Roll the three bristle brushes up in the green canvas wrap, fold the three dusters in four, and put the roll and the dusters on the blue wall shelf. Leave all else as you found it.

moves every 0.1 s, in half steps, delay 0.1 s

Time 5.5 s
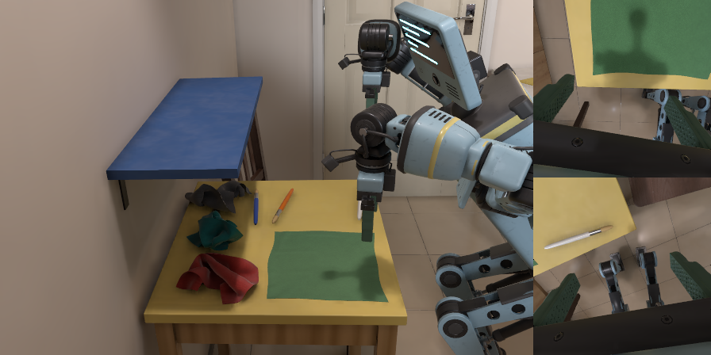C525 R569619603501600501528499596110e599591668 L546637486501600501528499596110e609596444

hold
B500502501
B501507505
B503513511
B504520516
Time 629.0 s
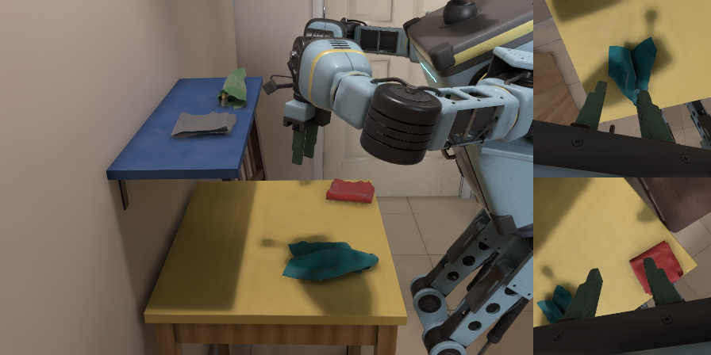C525 R526623593488599503556505582054e558578663 L513606504490599501557505582037e543560430

R531582477506482504500
R535580479506482504500
R539578478504484506500
R543574478504486506503
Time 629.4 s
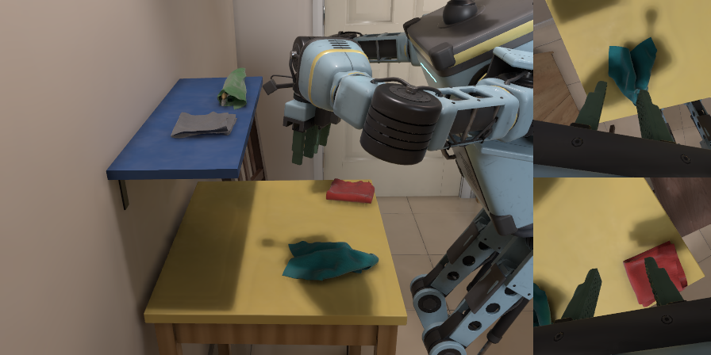C525 R533641588485599505545503589054e557588661 L513606504490599501557505582037e543560430

R549572478506486508500
R551566478506486508500e493538476
R551558480504486508500
R547548484504488506500
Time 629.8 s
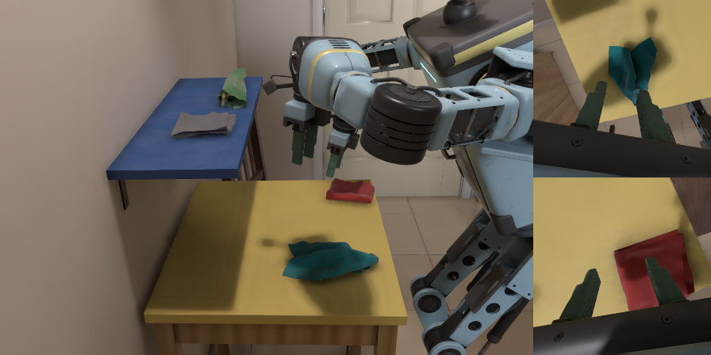C525 R543656583479597507535501594057e556596656 L513606504490599501557505582037e543560430

R538534488504492504500
R524520493502496504500
R512510496
R504504500500498500500
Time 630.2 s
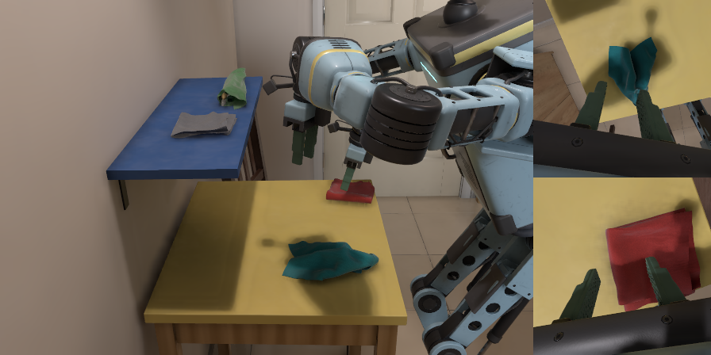C525 R550662581475597508530500595057e555601653 L513606504490599501557505582037e543560430

hold
hold
R498508498
R498518496
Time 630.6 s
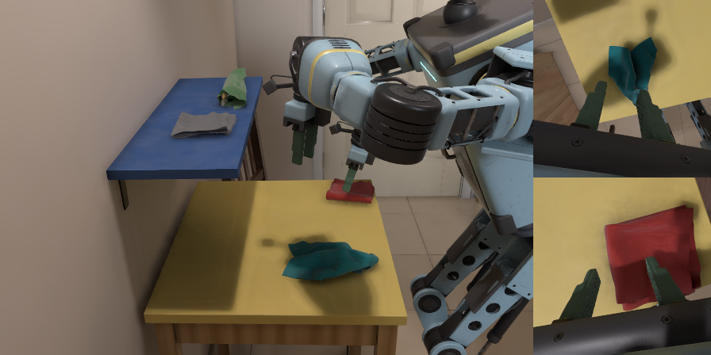C525 R551662581475597507529500596057e556601653 L513606504490599501557505582037e543560430

R498530496
R498536494
R498532494
R498522496
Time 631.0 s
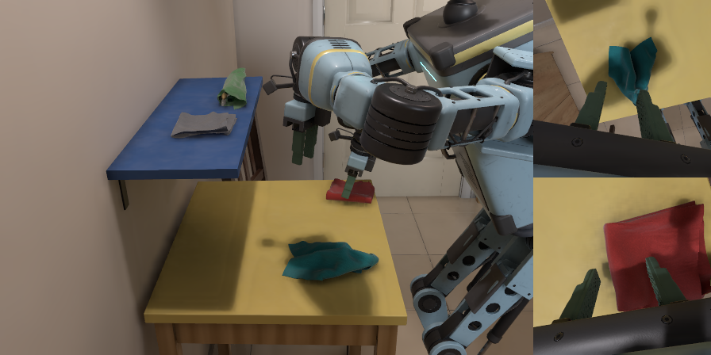C525 R550668580475597508529500596057e556604652 L513606504490599501557505582037e543560430

hold
R500502500
hold
hold
R500502500502502498500
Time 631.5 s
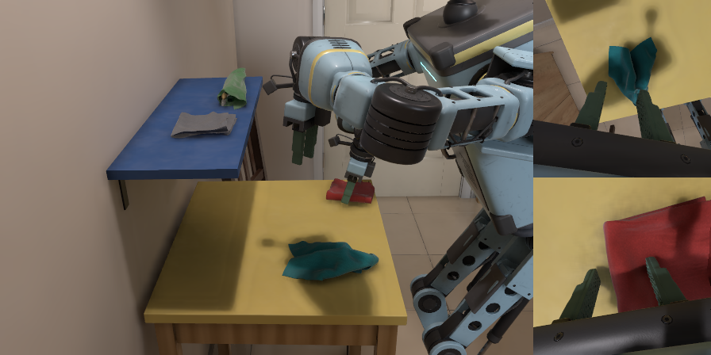C525 R550671580475597507529500596057e556605652 L513606504490599501557505582037e543560430

R498508502508504498500
R498510502508502498500
R498508502
R498506502
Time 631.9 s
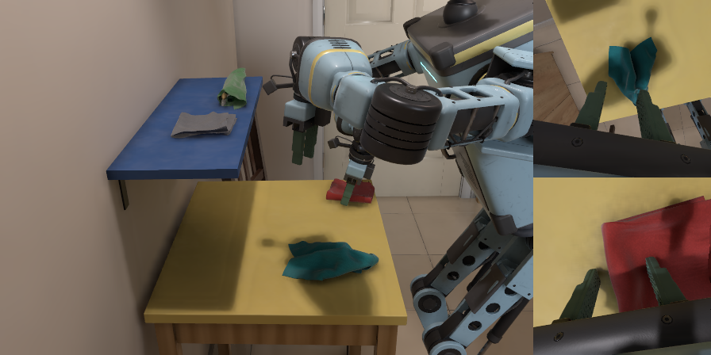C525 R550672580477597512531496595057e555606649 L513606504490599501557505582037e543560430

R498508502
R500508502500500500494
R500508504
R500506506500500500494
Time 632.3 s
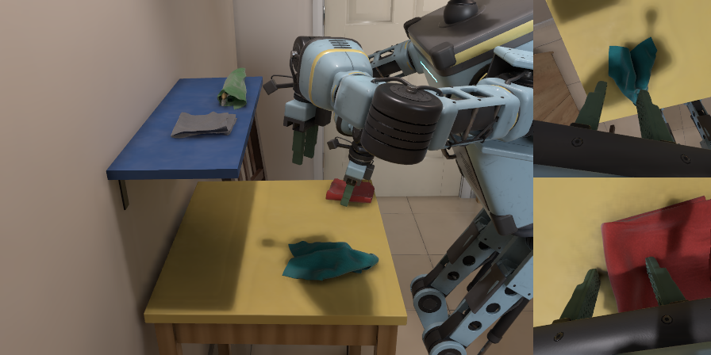C525 R550672581477596512531495595051e555606649 L514606504490599501557505582037e543560430

R500506506
R500506506498500500494
R502506508
R502506508498500500493
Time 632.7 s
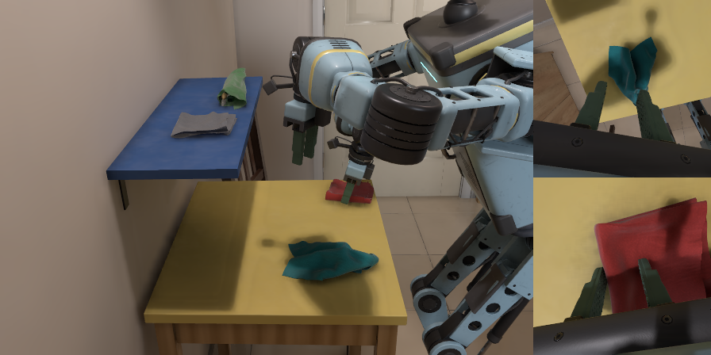C525 R550672582477597513531495595039e556606650 L514606504490599501557505582037e543560430

R502506508
R502506506498500500495
R502506508 L500500500
R502506506500500500494
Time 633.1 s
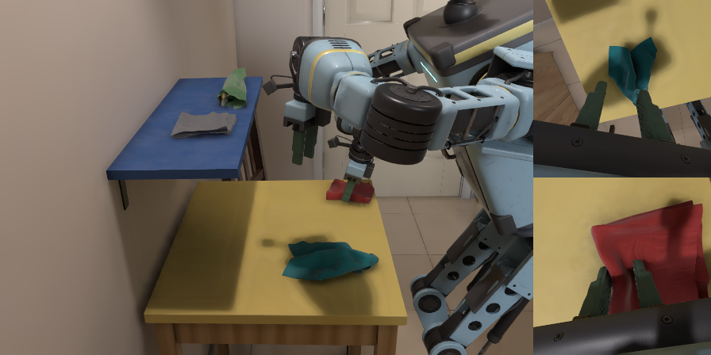C525 R550672583477597512531496595027e557606652 L514606504490599501557505582037e543560430

R502506508
R502506506500500500494
R502506508
R502506508500500500494
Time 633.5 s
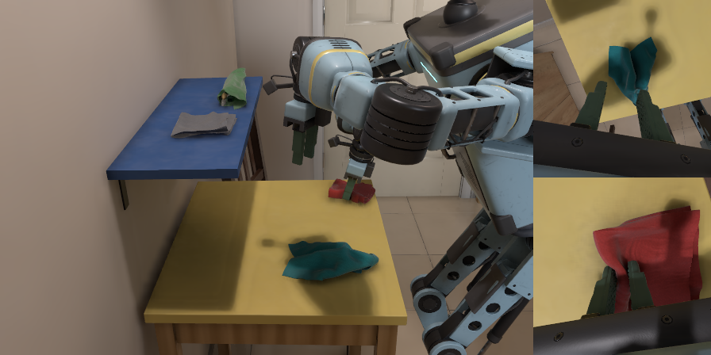C525 R551672584477596512531495595016e557605653 L514606504490599501557505582037e543560430

R502506508
R502508508500500500496
R502506508
R502506508
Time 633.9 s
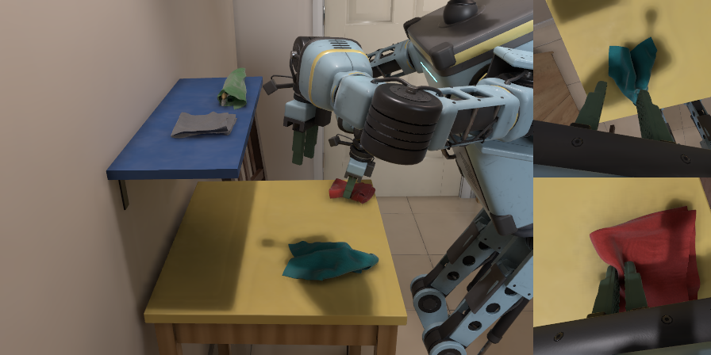C525 R551672585476596512531496595008e558605654 L514606504490599501557505582037e543560430

R502506508500500500497
R502506508
R502506506500500500497
hold
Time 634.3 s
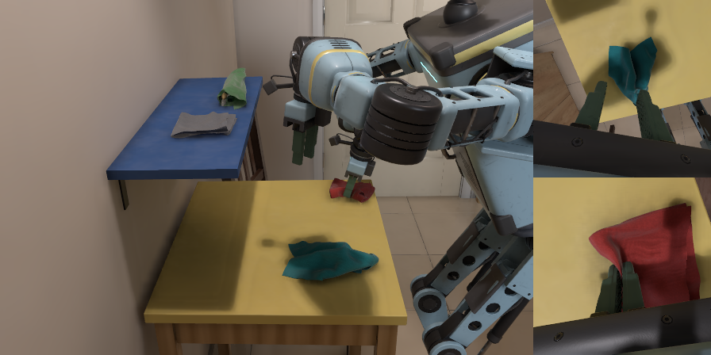C525 R551672586476596512531496595003e559605655 L514606504490599501557505582037e543560430

hold
R500494502498500500504
R498488504
R496476504496498500500
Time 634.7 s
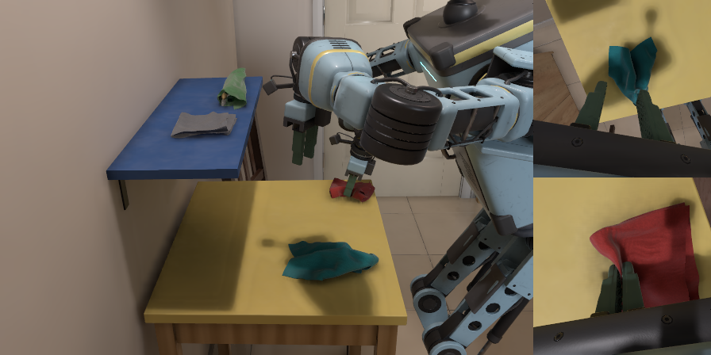C525 R551671586476596511531497595004e559604656 L514606504490599501557505582037e543560430

R496466502494498500500
R492462502496498500500
R486462505498498498500
R480464505
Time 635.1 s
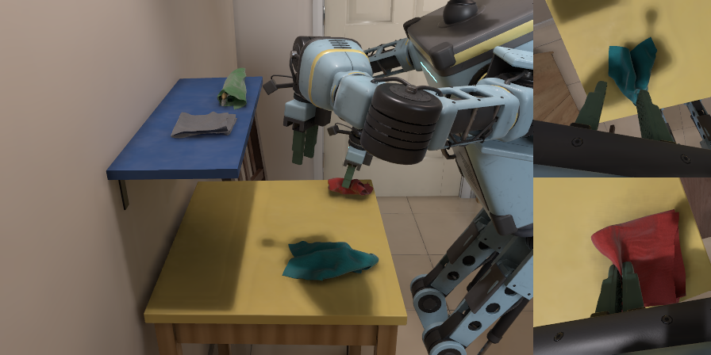C525 R549663587476597508529500596004e559599659 L514606504490599501557505582037e543560430

R476466507500498498500
R480476505500498498500
R486486505
R492494502
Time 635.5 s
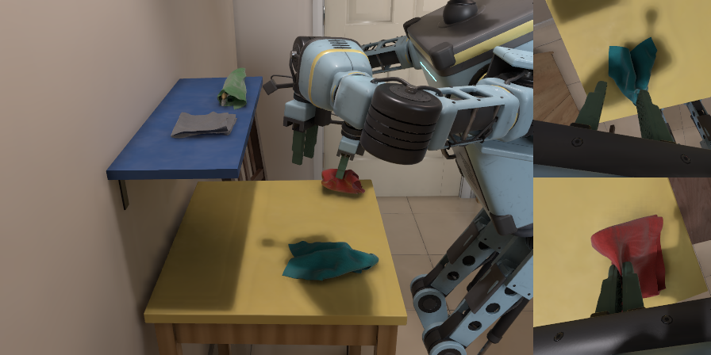C525 R545658588478597507528499596004e559595661 L514606504490599501557505582037e543560430

hold
hold
hold
R494492502500498500500
R486482505
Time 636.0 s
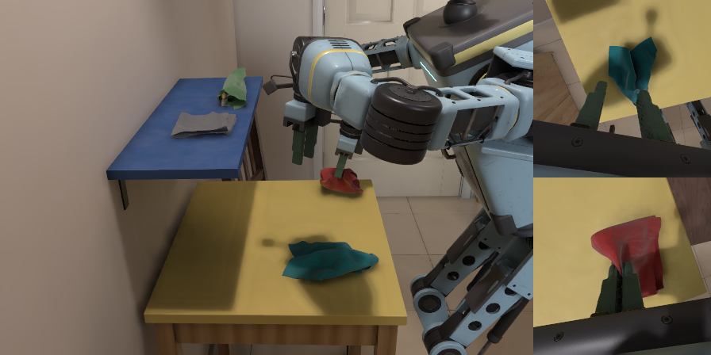C525 R544657588477597507528500596004e559594661 L514606504490599501557505582037e543560430

R476472507500496500500
R472466509500496500500
R466458511500494500500
R465454513500494500500
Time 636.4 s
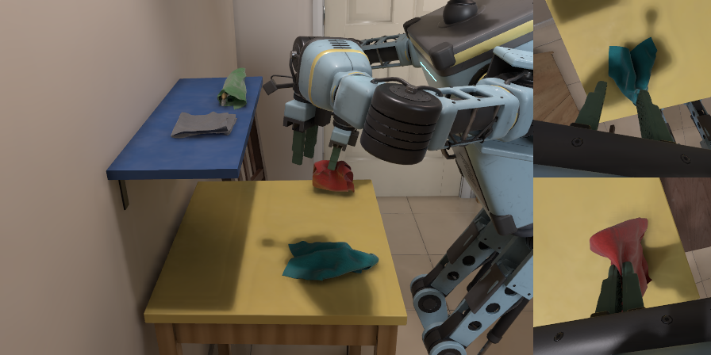C525 R539650590477597506525500597004e559589663 L514606504490599501557505582037e543560430

R465450515500494500500
R469448515500494500500
R471448515500494500500
R471448517500494502500
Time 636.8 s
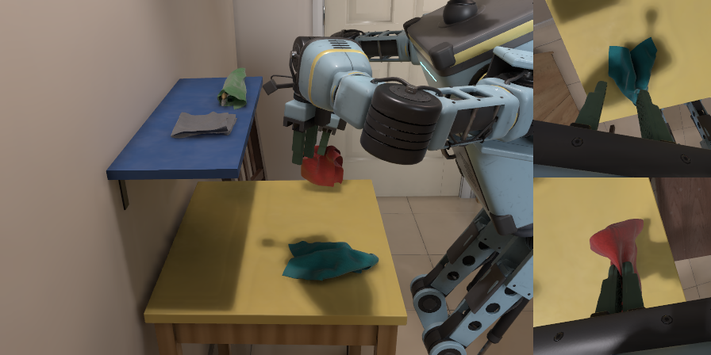C525 R531639593477597505521500598004e561582666 L514606504490599501557505582037e543560430

R473448519500494502500e508462510
R475446519500494502500
R475446519500494500500
R475446519500494500500
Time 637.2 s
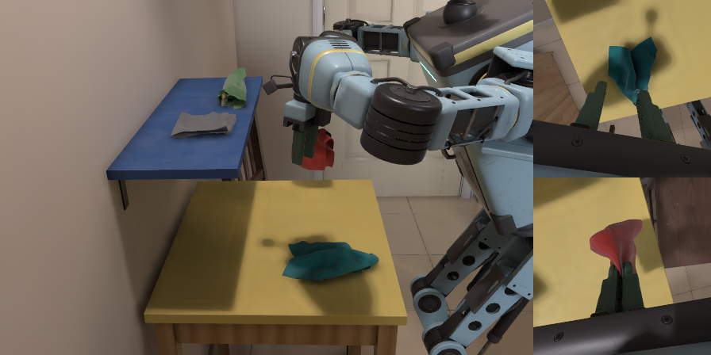C525 R526629597476597504517500599004e562576668 L514606504490599501557505582037e543560430

R477446521502496500500
R479446523502496502500
R483450521500494502500
R489458516
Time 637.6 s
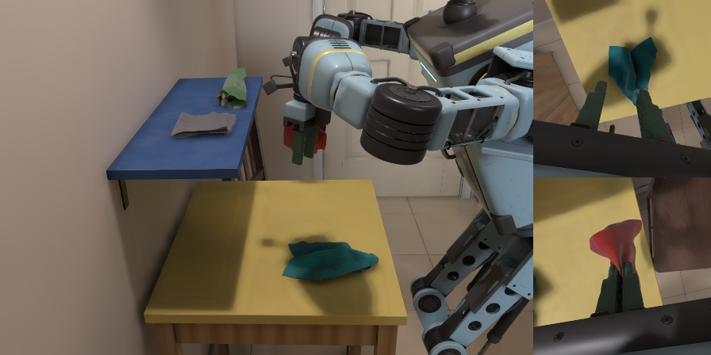C525 R521616602475597503512500599004e565569671 L514606504490599501557505582037e543560430

R490470512500498500500
R492480508500498500500
hold
hold
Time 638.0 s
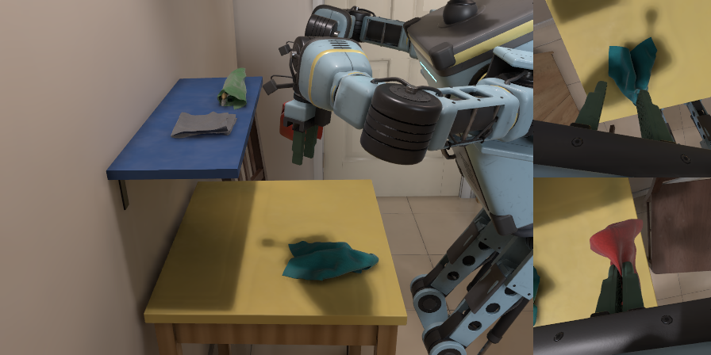C525 R520611604475597503511500599004e566568671 L514606504490599501557505582037e543560430

R500500500
hold
hold
hold
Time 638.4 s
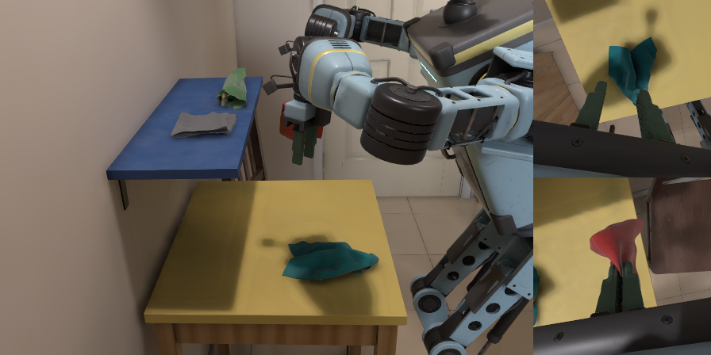C525 R520611604475597503511500599004e566568671 L514606504490599501557505582037e543560430

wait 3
R500490508
R501480518
R499468528500498502500
R499460536
R496452540500498502500
